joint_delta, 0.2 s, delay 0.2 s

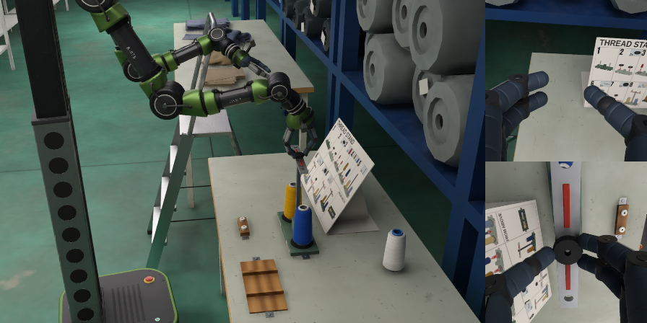R joints 18 22 81 7 -64 169, 645 -394 1054, 0 0 -100, -99 14 0, 21, tips 0 -20 145, 12 20 147, -12 18 146. L joints 0 12 98 54 -73 57, 697 113 1163, 80 -18 -57, -22 -98 0, 36, tips 0 27 146, 12 -26 146, -12 -26 147. Torso joints 830. Base. Camera 44 -1885 1802, 24 87 -44, 96 -27 -2

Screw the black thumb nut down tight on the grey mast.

R511505496571479389502t500499500i500501500m500501500 L500500500500500500501t500500500i500500500m500500500 B500500500
